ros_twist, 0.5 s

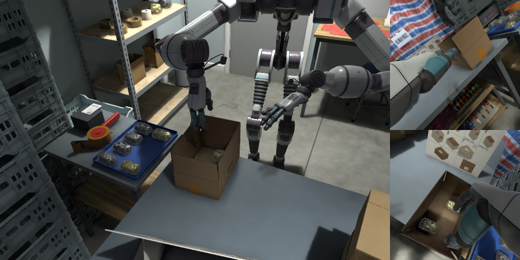R 787 -225 255, -35 14 -93, 93 -7 -36, 67, tips 21 15 153, 30 102 155, 6 102 154. L 590 50 99, 32 -15 -94, -78 52 -35, 35, tips 72 -128 92, 38 -177 120, 6 -189 126. Base. Camera 1673 34 913, -74 -26 -62, -29 96 -5

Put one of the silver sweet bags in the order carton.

right_twist: {linear: {x: -0.045, y: -0.264, z: -0.016}, angular: {x: -0.13, y: -0.23, z: -0.09}}
right_gripper: {position: 0.067}
right_thumb: {thumb_x: 0.000, thumb_y: 0.000, thumb_z: 0.000}
right_index: {index_x: 0.000, index_y: 0.000, index_z: 0.000}
right_middle: {middle_x: 0.000, middle_y: 0.000, middle_z: 0.000}
left_twist: {linear: {x: 0.000, y: 0.000, z: 0.000}, angular: {x: 0.00, y: 0.00, z: 0.00}}
left_gripper: {position: 0.035}
left_thumb: {thumb_x: 0.000, thumb_y: 0.000, thumb_z: 0.000}
left_index: {index_x: 0.000, index_y: 0.000, index_z: 0.000}
left_middle: {middle_x: 0.000, middle_y: 0.000, middle_z: 0.000}
cmd_vel: {linear: {x: 0.000, y: 0.000}, angular: {z: 0.000}}
